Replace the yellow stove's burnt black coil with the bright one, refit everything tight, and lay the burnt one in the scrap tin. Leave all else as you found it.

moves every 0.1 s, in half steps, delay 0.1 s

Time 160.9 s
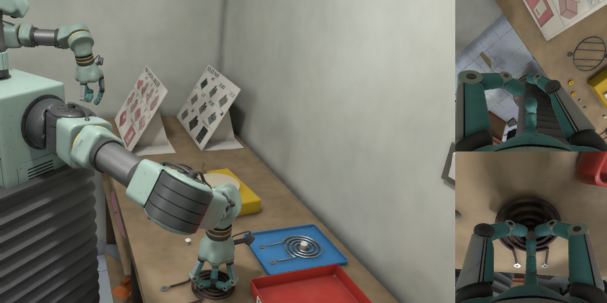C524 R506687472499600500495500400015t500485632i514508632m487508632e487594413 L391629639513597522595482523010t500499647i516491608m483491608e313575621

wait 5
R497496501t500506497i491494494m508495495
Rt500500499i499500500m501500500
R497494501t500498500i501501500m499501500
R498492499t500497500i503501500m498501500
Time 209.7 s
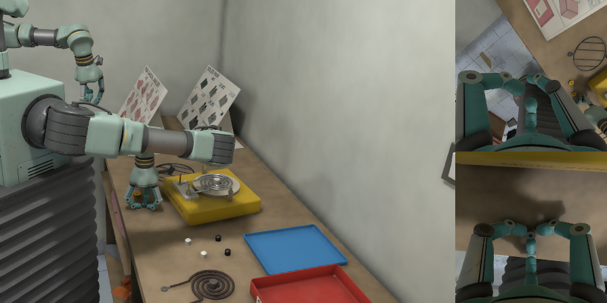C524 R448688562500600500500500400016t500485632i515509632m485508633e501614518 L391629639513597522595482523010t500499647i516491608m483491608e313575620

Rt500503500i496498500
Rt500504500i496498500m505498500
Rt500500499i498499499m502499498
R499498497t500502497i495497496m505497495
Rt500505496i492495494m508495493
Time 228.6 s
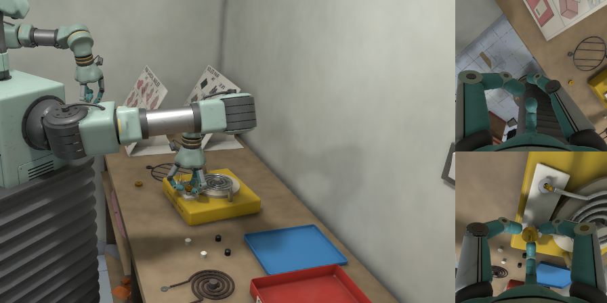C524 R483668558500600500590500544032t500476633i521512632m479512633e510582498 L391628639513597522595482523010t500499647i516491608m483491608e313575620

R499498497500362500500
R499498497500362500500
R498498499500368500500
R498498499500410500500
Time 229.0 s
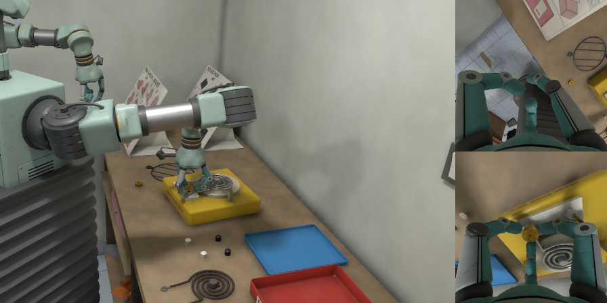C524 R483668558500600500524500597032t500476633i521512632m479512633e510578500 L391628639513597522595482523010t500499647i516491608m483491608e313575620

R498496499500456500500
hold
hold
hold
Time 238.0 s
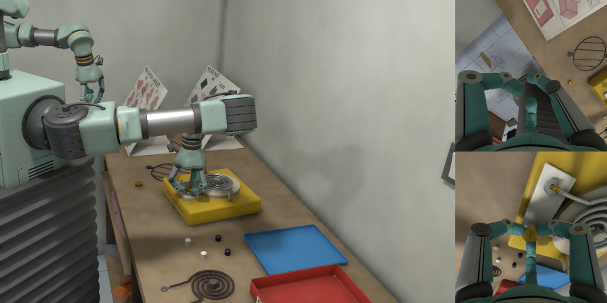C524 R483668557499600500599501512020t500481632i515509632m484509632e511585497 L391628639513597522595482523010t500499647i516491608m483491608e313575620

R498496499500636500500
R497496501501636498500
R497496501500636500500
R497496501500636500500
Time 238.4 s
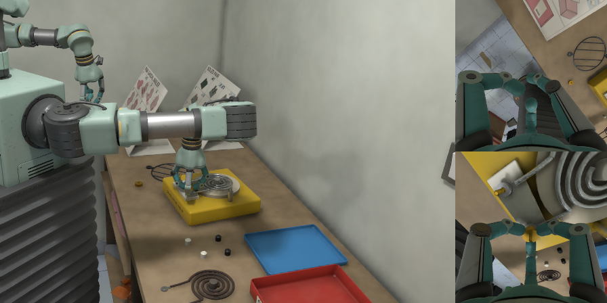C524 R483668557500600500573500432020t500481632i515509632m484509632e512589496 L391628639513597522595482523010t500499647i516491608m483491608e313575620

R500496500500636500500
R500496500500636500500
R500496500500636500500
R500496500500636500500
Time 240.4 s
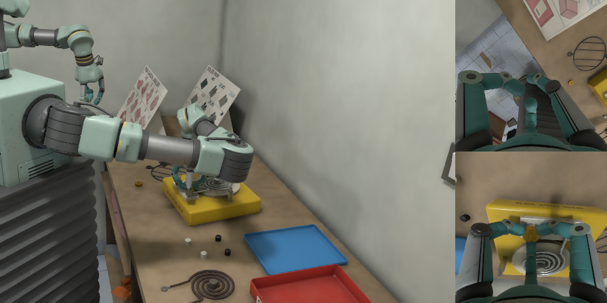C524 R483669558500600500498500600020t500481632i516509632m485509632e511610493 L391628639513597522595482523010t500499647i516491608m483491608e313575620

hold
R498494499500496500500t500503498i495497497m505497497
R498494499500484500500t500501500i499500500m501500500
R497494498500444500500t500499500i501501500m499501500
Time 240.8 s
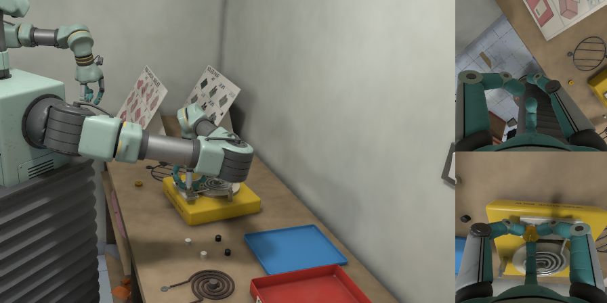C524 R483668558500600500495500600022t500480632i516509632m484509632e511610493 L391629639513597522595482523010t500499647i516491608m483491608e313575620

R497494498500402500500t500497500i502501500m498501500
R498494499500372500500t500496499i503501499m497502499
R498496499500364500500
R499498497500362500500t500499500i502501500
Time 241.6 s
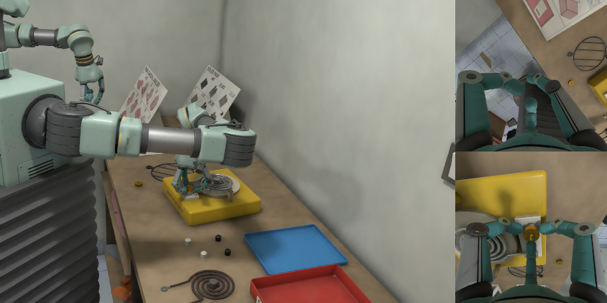C524 R483668558500600500400500493031t500476632i520512632m480512632e512600494 L391628639513597522595482523010t500499647i516491608m483491608e313575620

R498496499500362500500
R498496499500362500500
R498498499500362500500
R499498497500362500500
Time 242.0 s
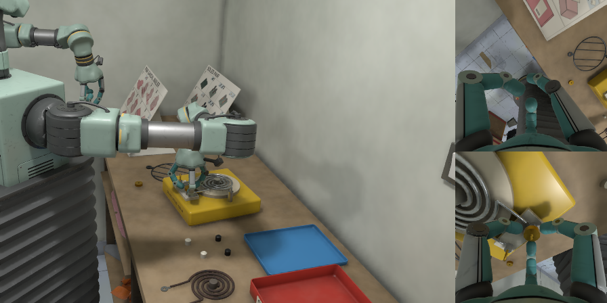C524 R483668558500600500442500419031t500476633i521512633m480512633e512595495 L391629639513597522595482523010t500499647i516491608m483491608e313575620

R498498499500360500500
R498496499500360500500
R498496499500362500500
R499498497502362501500e497472510
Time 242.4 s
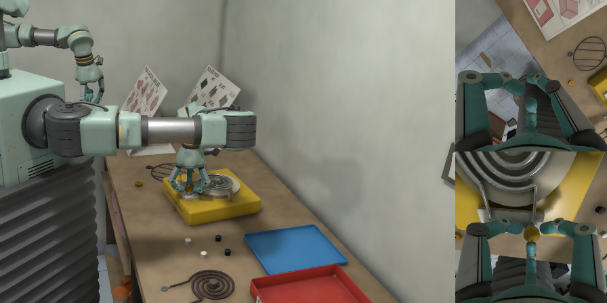C524 R483668558500600499526499403031t500476633i521512633m480512633e512591496 L391629639513597522595482523010t500499647i516491608m483491608e313575620

R499498497502362501500
R499498497500360500500
R497496498500360500500
R498496499500362500500
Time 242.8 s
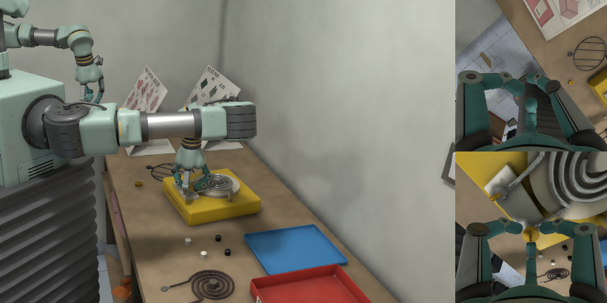C524 R483668558500600500591500459031t500476633i521512633m480512633e511586497 L391628639513597522595482523010t500499647i516491608m483491608e313575620

R498496499500362500500
R498498499500362500500
R499498497500360500500
R498498499500360500500
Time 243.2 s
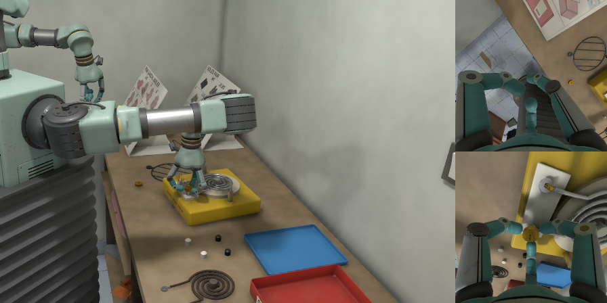C524 R483668558500600500590500544031t500476633i521512633m480512633e511582498 L391628639513597522595482523010t500499647i516491608m483491608e313575620

R498496499500362500500
R498496499500362500500e491476518
R499498497500370500500
R499498497500410500500
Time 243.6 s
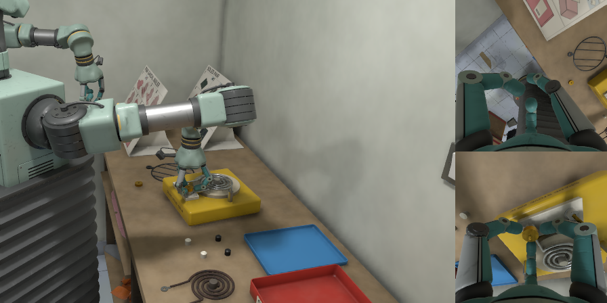C524 R483668558500600500524500597031t500476633i521512633m480512633e510578500 L391628639513597522595482523010t500499647i516491608m483491608e313575620

R498498499500456500500
R498496499
hold
hold
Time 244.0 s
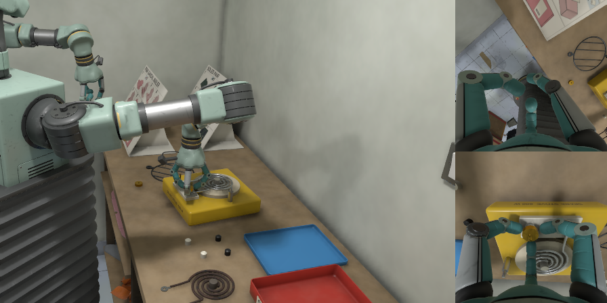C524 R483668558500600500505500600031t500476633i521512633m480512633e509577500 L391629639513597522595482523010t500499647i516491608m483491608e313575620

R499498497500504500500t500505500i495497500m504497500
R498500499500510500500
R498500499500522500500t500505500m504497500
R498498499500540500500t500499500i495497500m504497500
R498498499500574500500t500500499i498499499m502499499
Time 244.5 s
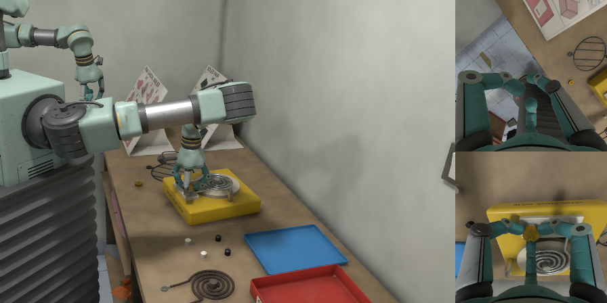C524 R483668557500600500514500599023t500480633i517510633m483510633e510578500 L391628639513597522595482523010t500499647i516491608m483491608e313575620

R498498499500608500500t500503497i494497496m505497496
R499498497500628500500t500508496i490496493m509495493
R499498497501634498500t500508496i489495493m510493493
R499496497501636498500
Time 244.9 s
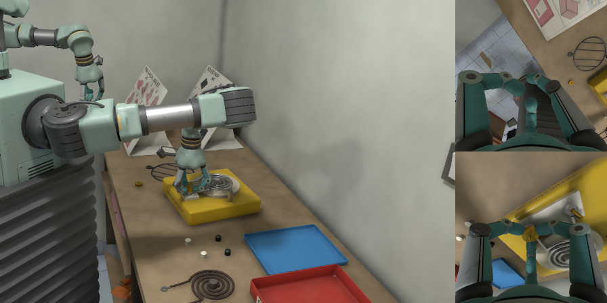C524 R483668558500600500572501569021t500481632i516508632m484510632e510581499 L391629639513597522595482523010t500499647i516491608m483491608e313575620

R499496497500636500500i490496494
R499496497500636500500e502518501
R497496498500636500500i490497494
R497496498500636500500
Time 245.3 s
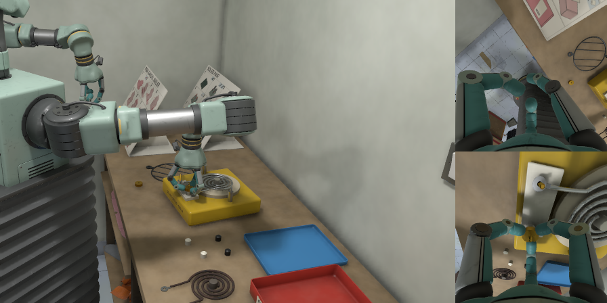C524 R483668558500600499600500490020t500481632i515507632m484510632e511585498 L391628639513597522595482523010t500499647i516491608m483491608e313574620

R497496498501636498500
R497496498501636498500
R497496498500636500500
R496496500502636501500
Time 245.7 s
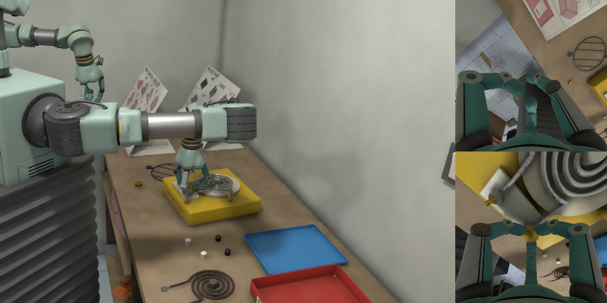C524 R484668557500600500557500418020t500482632i515508632m484510632e512590496 L391629639513597522595482523010t500499647i516491608m483491608e313574621

R496496500500636500500
R496496500501636498500t500505497i489497494m510492493e501518503
R497496501500636500500
R497496501500634500500
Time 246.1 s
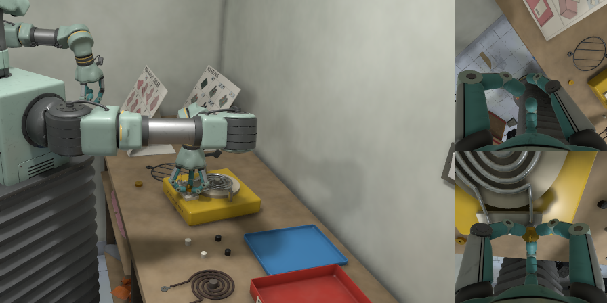C524 R483668557500600500474500403020t500482632i515508632m484510632e512594495 L391629639513597522595482523010t500499647i516491608m483491608e313575620

R497496501500634500500
R496496502501636498500
R496496502501636498500
R498496503500636500500
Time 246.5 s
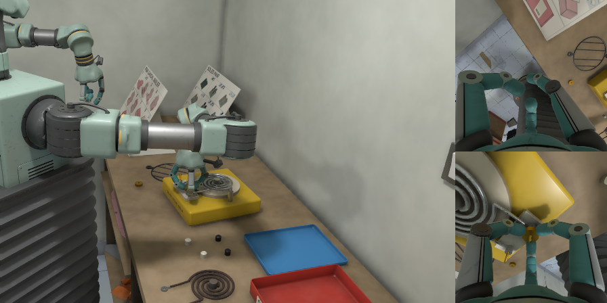C524 R483668557500600500410500456020t500481632i515508632m484509632e512599494 L391628639513597522595482523010t500499647i516491608m483491608e313575620

R499496502500636500500
R499496502500636500500
R499496502500636500500
R499496502500634500500e497522501
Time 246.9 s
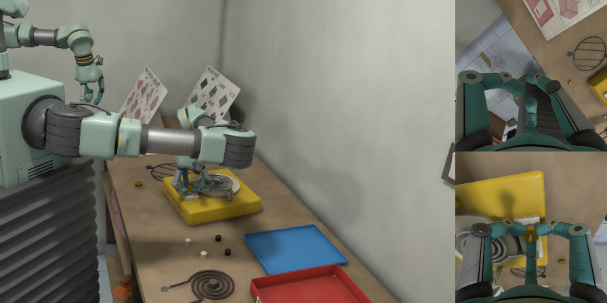C524 R483668557500600500408500540020t500481632i515508632m484509632e512604493 L391628639513597522595482523010t500499647i516491608m483491608e313575620

R499496502501636498500
R502496501501636498500
R500496500500628500500
R500496500500588500500
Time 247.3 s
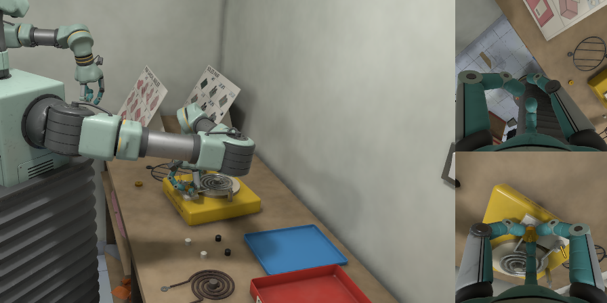C524 R483668557500600500470500596020t500481632i515508632m484509632e511609493 L391628639513597522595482523010t500499647i516491608m483491608e313575620

hold
hold
hold
R501496498500496500500t500504498i492498495m507494494
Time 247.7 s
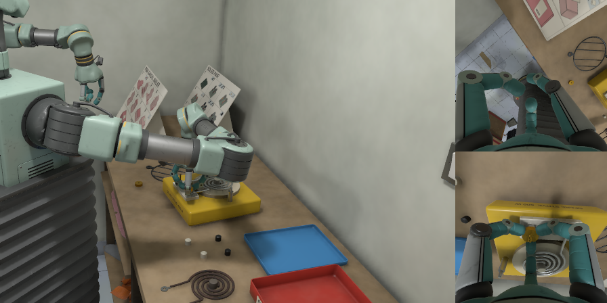C524 R483668558500600500498500600020t500481632i515508632m484509632e511610493 L391629639513597522595482523010t500499647i516491608m483491608e313575620

R503494499500484500500t500501499i497499498m503498498
R503494499500444500500t500499500i501500500m499500500
R503494499502402501500t500498500i502501500m498501500
R501494498502372501500t500497500i502502500m497502500
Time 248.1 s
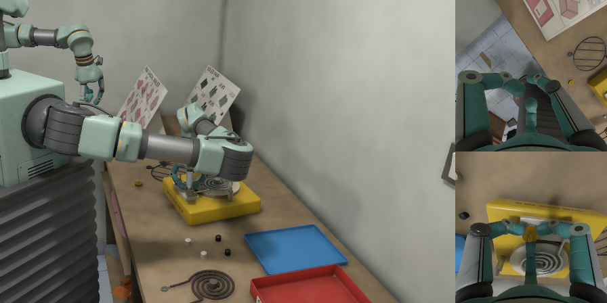C524 R483668558500600499478501598023t500480632i517509633m483509632e511608493 L391629639513597522595482523010t500499647i516491608m483491608e313575620

R501496498500362500500t500497500i502502500m497502500
R498498499500360500500i502501499
R498498499500360500500t500499500
R498498499500360500500e502468508
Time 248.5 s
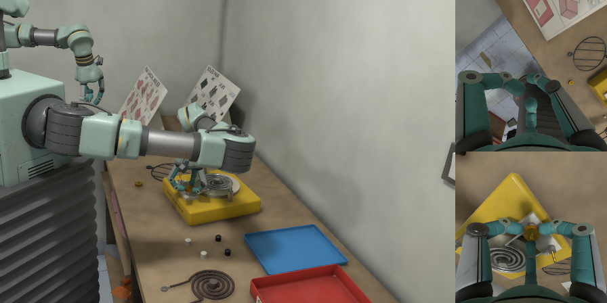C524 R483668558500600500412500547030t500476632i519511633m480511632e512603493 L391629639513597522595482523010t500499647i516491608m483491608e313575620

R498496496500360500500i502500500
R498496499500362500500m500501500
R498498499500362500500
R498498499500362500500i500501500
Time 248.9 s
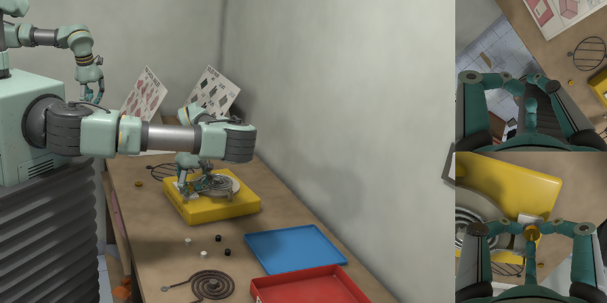C524 R483668558500600500408500461031t500476632i521511632m480511633e512597494 L391628639513597522595482523010t500499647i516491608m483491608e313575620

R498496499500360500500
R498496499500360500500
R498498499502360501500
R499498497502362501500m499500500e498472508 Le504500500
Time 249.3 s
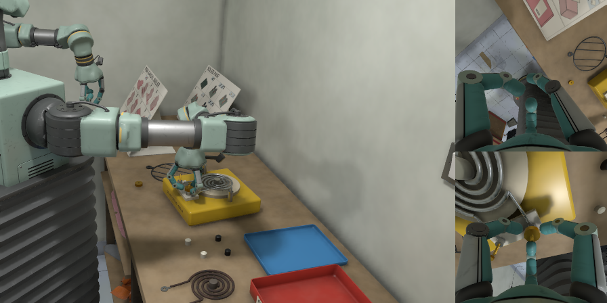C524 R483668558500600500472500404031t500476632i520512632m480512633e512593495 L391629639513597522595482523010t500499647i516491608m483491608e313575620

R499498497500362500500
R499496497500362500500
R497496498500362500500
R498496499500362500500
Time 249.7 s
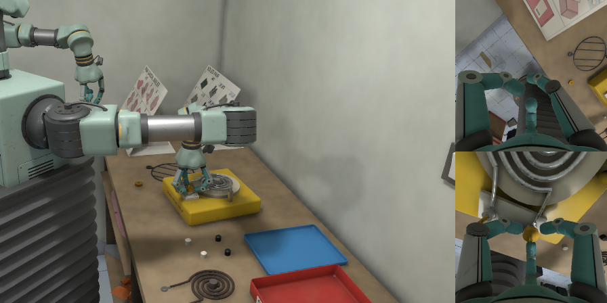C524 R484668558500600500556500417032t500476632i520512632m479512633e512588496 L391629639513597522595482524010t500499647i516491608m483491608e313574620

R498498499500360500500
R498498499500360500500
R498498499500362500500
R499496497500362500500
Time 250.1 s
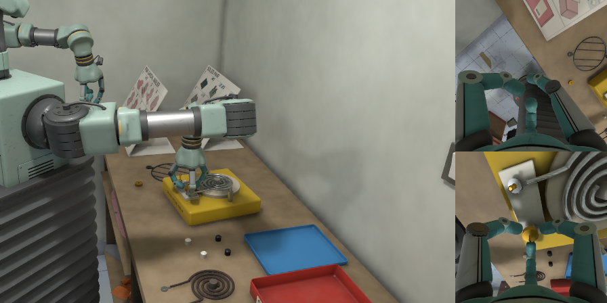C524 R483668558500600500600500491032t500476632i520512632m479512633e511584498 L391629639513597522595482523010t500499647i516491608m483491608e313574620

R499496497500362500500e493476515
R498496499500360500500
R498498499500360500500
R498498499500362500500
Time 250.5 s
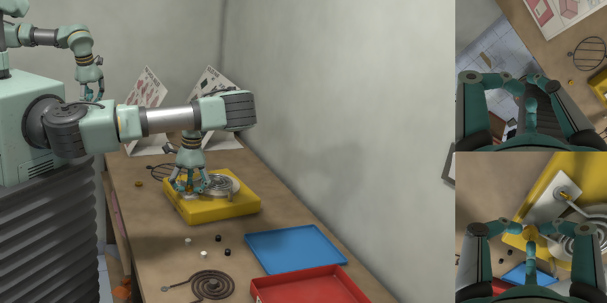C524 R483668558500600500570500571032t500476632i520512632m479512633e510580499 L391628639513597522595482523010t500499647i516491608m483491608e313574620

R499498497500370500500
R499496497500410500500
R498498499500456500500
hold
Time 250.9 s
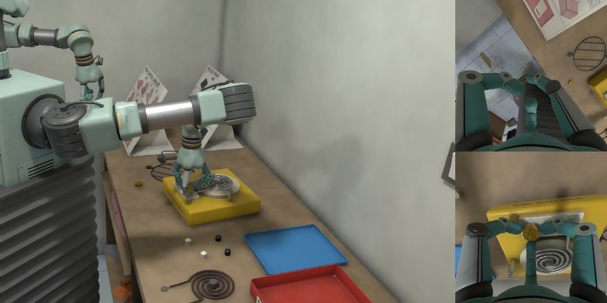C524 R484668557500600500507500600032t500476632i520512632m479512633e510577500 L391629639513597522595482523010t500499647i516491608m483491608e313574620

R498498499
hold
Rt500504500i497498500m504498500
R499498497500504500500t500505500i496498500
R498498499500510500500i496498500m504498500
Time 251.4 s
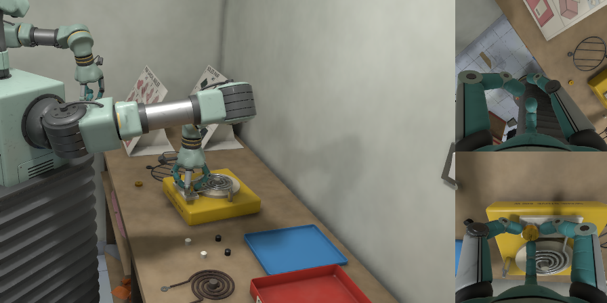C524 R483668558500600500505500600029t500478632i519511632m480511633e510577500 L391629639513597522595482523010t500499647i516491608m483491608e313574620

R498498499500522500500t500501500i496497500m504498500
R498498499500540500500t500498500i499499500m504498500
R498498499500574500500i501500500m502499500
R499498497500606500500t500506496i491496494m508495494
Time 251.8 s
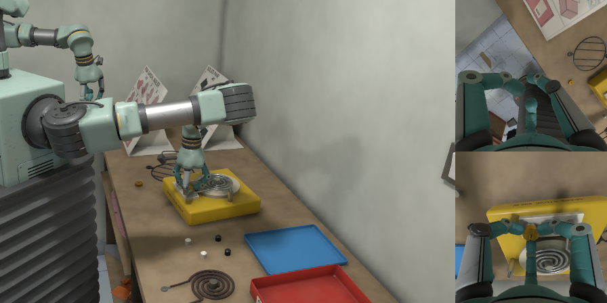C524 R483668558500600500523500597024t500479633i517509633m484510633e510579500 L391628639513597522595482523010t500499647i516491608m483491608e313574620

R498498496500628500500t500513492i484492488m514490488e502518501
R497498498500634500500t500512493i485492490m513491489
R498496499501636498500t500513493i484491489m514490489
R498496499501636498500t500514492i483489487m517489486
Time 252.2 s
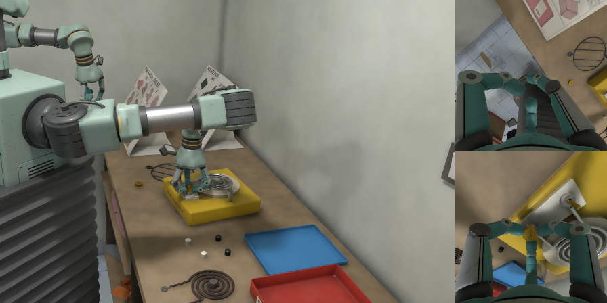C524 R483668558500600500585501552021t500480631i515509631m485509632e511582498 L391628639513597522595482523010t500499647i516491608m483491608e313574620

R498496499500636500500t500516491i482488485m519488484
R498496499500636500500t500517489i480486482m521487481
R498496499500636500500
R498496499501636498500
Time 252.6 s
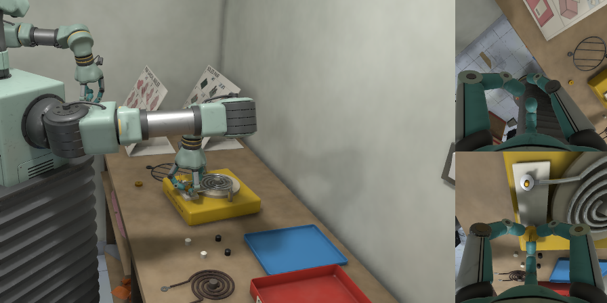C524 R483668557499600500598501479020t500481632i515510631m485509632e511585497 L391628639513597522595482523010t500499647i516491608m483491608e313574620

R497496501500636500500
R499496502500636500500e500518504
R499496502500636500500
R499496502498636499500
